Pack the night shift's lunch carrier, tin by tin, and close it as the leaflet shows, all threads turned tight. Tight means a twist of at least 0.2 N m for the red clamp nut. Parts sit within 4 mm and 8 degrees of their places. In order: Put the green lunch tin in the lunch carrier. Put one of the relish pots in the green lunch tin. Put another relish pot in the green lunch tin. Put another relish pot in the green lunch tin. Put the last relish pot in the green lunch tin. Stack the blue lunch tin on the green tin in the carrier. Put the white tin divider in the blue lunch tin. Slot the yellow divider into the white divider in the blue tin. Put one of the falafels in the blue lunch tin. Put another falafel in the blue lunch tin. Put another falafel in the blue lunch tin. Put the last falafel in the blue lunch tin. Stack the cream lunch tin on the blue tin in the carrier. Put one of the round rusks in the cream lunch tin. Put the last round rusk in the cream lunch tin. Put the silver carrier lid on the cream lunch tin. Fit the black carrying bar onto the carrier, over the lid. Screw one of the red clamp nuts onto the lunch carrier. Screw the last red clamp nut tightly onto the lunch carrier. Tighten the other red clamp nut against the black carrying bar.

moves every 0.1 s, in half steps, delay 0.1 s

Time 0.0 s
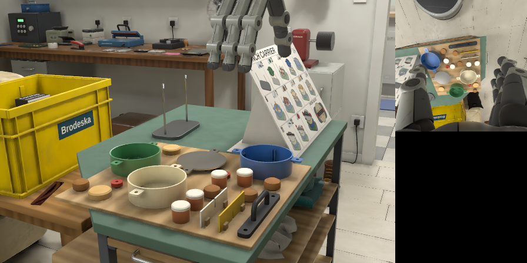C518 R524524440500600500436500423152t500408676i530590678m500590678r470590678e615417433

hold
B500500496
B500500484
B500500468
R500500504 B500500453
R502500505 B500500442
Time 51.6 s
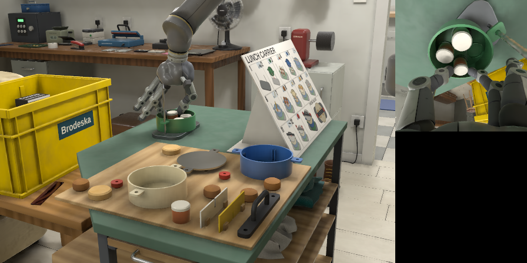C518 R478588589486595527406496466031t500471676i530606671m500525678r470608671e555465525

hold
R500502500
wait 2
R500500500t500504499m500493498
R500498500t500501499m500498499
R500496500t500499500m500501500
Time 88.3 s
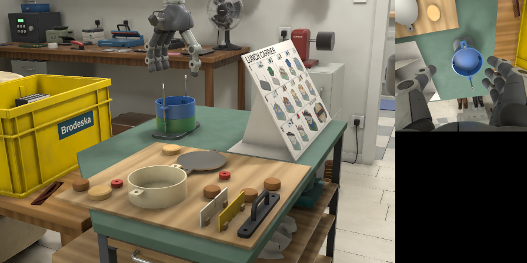C518 R484548566497600502415497552110t500431676i530564678m500564678r470564678e563440511

R520494377500412500500t500506500i500488500m500488500r500488500
R520500377500412500500t500508500i500488500m500488500r500488500
R520500377500412500500t500510500i500488500m500488500r500488500
R519500379498412499500t500510500i500488500m500488500r500488500
R519500379498414499500t500511500i500488500m500488500r500488500
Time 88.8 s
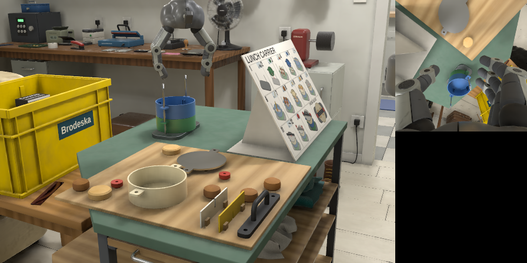C518 R489546531495600500405496470083t500440676i530546678m500546678r470546678e574427502

R519500379497414501500t500510500i500488500m500488500r500488500
R520500377497412501500t500511500i500488500m500488500r500488500
R521500380496412499500t500512500i500488500m500488500r500488500
R519500379496412499500t500512500i500488500m500488500r500488500
R517502378496412499500t500512500i500488500m500488500r500488500
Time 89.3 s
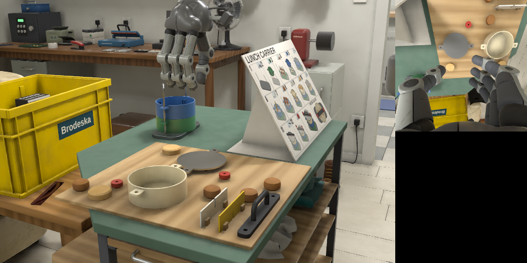C518 R495546498497600495459494409051t500455676i530529678m500529678r470528678e579421497

R520506377496412499500t500512500i500493500m500489500r500494500
R520522377496414499500t500513500i500494500m500494500r500495500
R517538380496414499500t500513500i500496500m500496500r500496500
R517560385496416499500t500513500
R518574389498422499500t500502499i500498499m500498499
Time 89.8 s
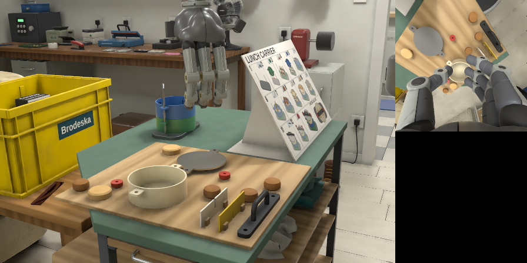C518 R500552464504600493541492409022t500472676i530518678m500518678r470518678e571426493

R517582397498428499500t500508497i500495498m500495498r500495498
R513584407498434499500t500503500i500499500m500499500r500499500
R509580431497450501500t500508498i500497499m500497499r500497499
R508568456497468501500t500512496i500495498m500495498r500495498
R505542481497486501500t500501501i500502501m500502501r500501501
